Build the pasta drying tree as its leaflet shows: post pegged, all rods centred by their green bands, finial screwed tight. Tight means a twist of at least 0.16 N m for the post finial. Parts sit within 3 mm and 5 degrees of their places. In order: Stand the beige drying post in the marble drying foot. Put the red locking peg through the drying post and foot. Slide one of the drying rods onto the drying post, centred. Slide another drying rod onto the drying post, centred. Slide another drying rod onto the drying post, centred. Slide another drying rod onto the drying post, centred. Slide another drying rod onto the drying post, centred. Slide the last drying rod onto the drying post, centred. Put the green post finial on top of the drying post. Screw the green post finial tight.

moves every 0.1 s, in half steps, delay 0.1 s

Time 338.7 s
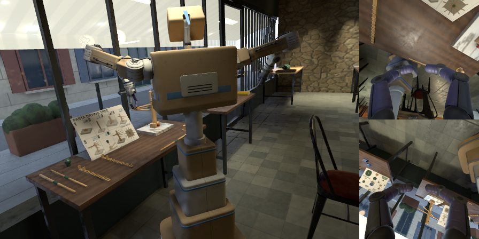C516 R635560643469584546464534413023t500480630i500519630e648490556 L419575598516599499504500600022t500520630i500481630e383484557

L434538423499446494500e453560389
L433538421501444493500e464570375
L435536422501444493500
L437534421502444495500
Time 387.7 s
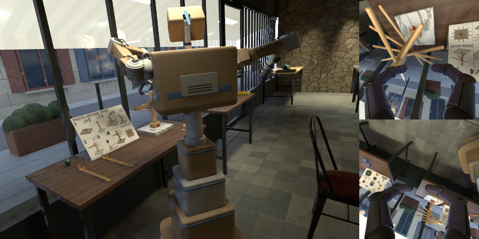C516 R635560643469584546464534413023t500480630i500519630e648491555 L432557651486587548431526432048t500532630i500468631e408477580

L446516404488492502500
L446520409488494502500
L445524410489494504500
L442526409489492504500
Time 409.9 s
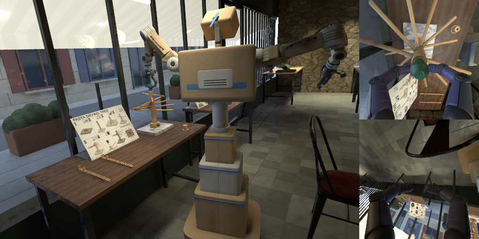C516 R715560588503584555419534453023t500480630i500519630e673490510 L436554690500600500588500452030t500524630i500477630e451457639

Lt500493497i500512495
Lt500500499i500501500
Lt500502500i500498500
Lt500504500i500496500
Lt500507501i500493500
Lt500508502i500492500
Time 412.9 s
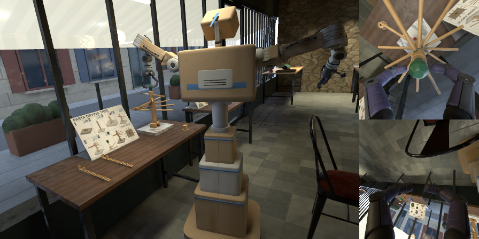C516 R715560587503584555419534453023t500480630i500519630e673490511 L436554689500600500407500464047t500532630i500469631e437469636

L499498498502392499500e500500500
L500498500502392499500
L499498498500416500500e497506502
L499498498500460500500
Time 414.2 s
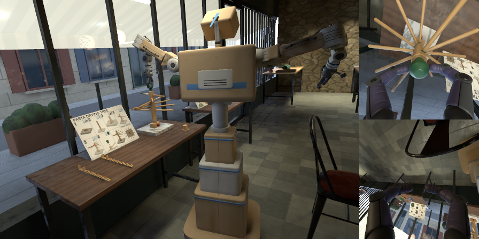C516 R715560587503584555419534453023t500480630i500519630e673490510 L436554689500600500481500402036t500527630i500474631e437470636

Lt500497498i500508497
Lt500491495i500517492
Lt500486493i500523487
Li500521489
L499496498500524500500t500485494i500522489
L501496497500568500500
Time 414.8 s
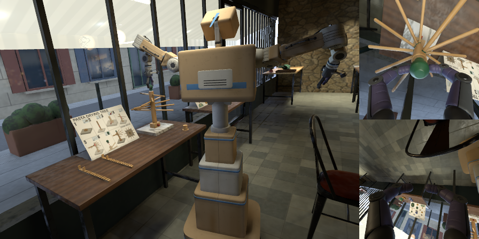C516 R715560588503584555419534453023t500480630i500519630e673490510 L436554689500600500479500402031t500525629i500477630e437469636

L501498497502600499500
L499498498502610499500t500486493
L499498498500610500500
L501498497500606500500
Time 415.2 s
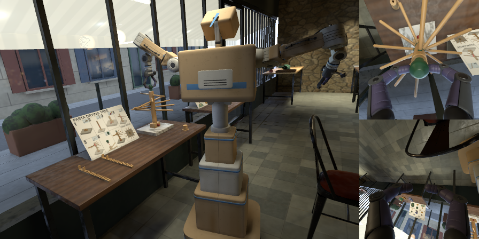C516 R715560587503584555419534453023t500480630i500519630e673490510 L436554689500600500425500434031t500524629i500477630e439467636

L501498497500608500500e519476501
L499498498500610500500
L498498497500608500500
L500498496502606499500
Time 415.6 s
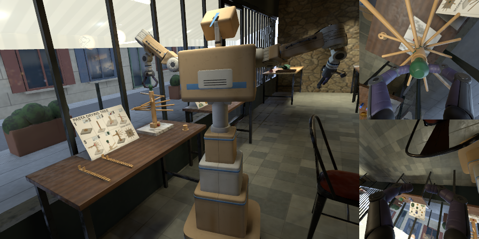C516 R715560587503584555419534453023t500480630i500519630e673490510 L436554689500600500402500520031t500524629i500477630e444461637

L500498496502608499500e511490499
L499498498500608500500e507494501
L499498498500608500500e501500502
L497498499500608500500e499500498
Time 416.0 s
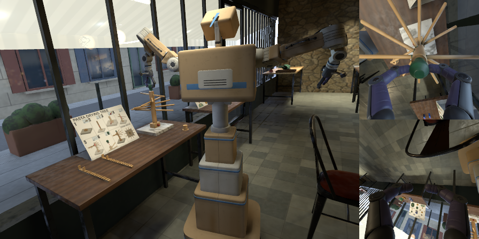C516 R715560587503584555419534453023t500480630i500519630e673490511 L436554688500600500449500586031t500524629i500477630e445460637

L496498497500608500500e502500499
L498498497500606500500e499500498
L498498497500610500500
L499498498500608500500e499500498
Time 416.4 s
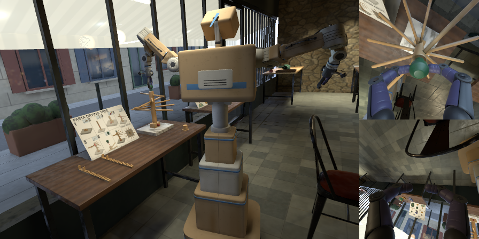C516 R715560588503584555419534453023t500480630i500519630e673490510 L436554688500600500518500598031t500524629i500477630e445460637

L499498498500608500500
L497498499502610499500e500500500
L498498497500608500500e497502499
L499498498500608500500e500500500
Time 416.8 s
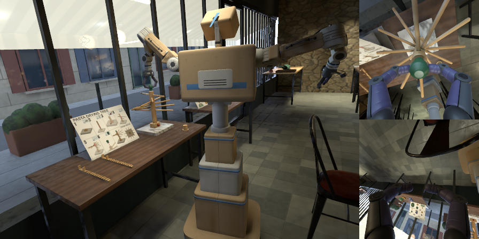C516 R715560588503584555419534453023t500480630i500519630e673490510 L436554689500600500590500544031t500524629i500477630e446460637

L499498498500608500500
L497498499500606500500
L499498498500586500500
L499498498500540500500
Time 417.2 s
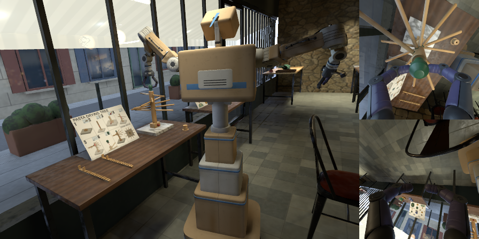C516 R715560588503584555419534453023t500480630i500519630e673490510 L436554689500600500594500467031t500524629i500477630e449457638

L498498497
hold
L499498498502500499500
L499498498
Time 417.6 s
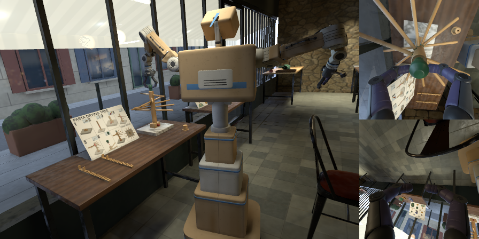C516 R715560587503584555419534453023t500480630i500519630e673490510 L436554689500600500590500457031t500524629i500477630e449457638

hold
Lt500491497i500515494
Lt500499499i500503499
Lt500502500i500499500
Lt500504500i500497500
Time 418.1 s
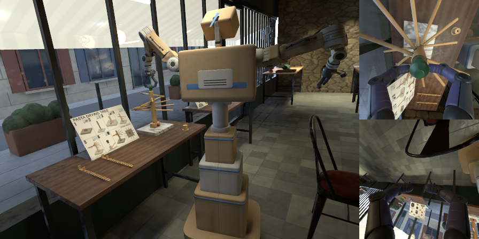C516 R715560587503584555419534453023t500480630i500519630e673490510 L436554689500600500590500457033t500525630i500476630e449457638

Lt500506501i500493500
Lt500507501i500493500
Lt500504500i500495500
Lt500501500i500498500
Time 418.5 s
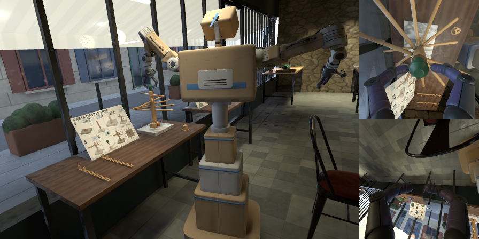C516 R715560588503584555419534453023t500480630i500519630e673490511 L436554689500600500590500457046t500532631i500470631e449457638

L499498498500482500500
L497498499500440500500t500499500
L497498499500404500500
L497498499500392500500
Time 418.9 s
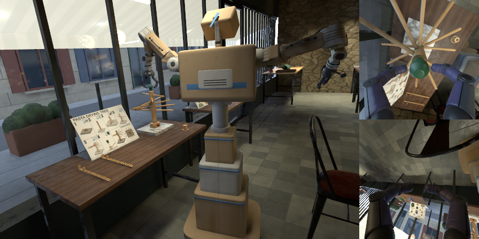C516 R715560588503584555419534453023t500480630i500519630e673490511 L436554689500600500599500486047t500532630i500469631e448458637

L497498499500388500500
L498498497500390500500
L498498497500390500500
L498498497500390500500
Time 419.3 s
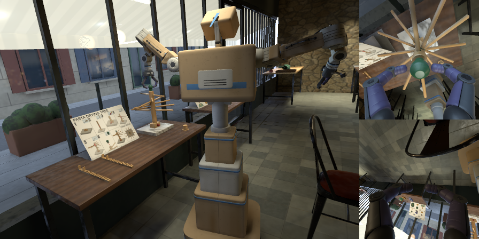C516 R715560587503584555419534453023t500480630i500519630e673490511 L436554689500600500568500573047t500532630i500469631e442463636

L498498497500392500500
L501498497500390500500
L501498497500388500500
L499498498500390500500
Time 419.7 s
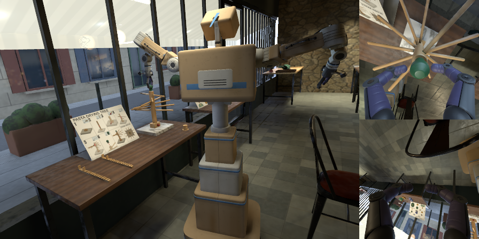C516 R715560587503584555419534453023t500480630i500519630e673490511 L436554689500600500501500600047t500532630i500469631e439466635

L499498498499392498500
L501498497499390498500e497508502
L501498497500390500500e505494502
L501498497498390501500
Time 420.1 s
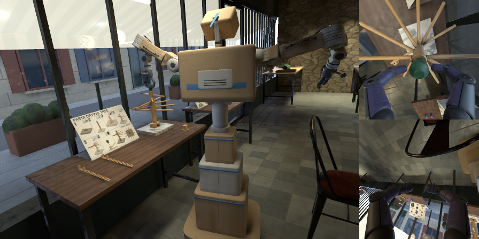C516 R715560588503584555419534453023t500480630i500519630e673490510 L436554689500600500427500568047t500532630i500469631e437469635

L501498497500388500500e501498502
L501498497500390500500
L501498497500388500500e500498500
L499498498500390500500e502498499
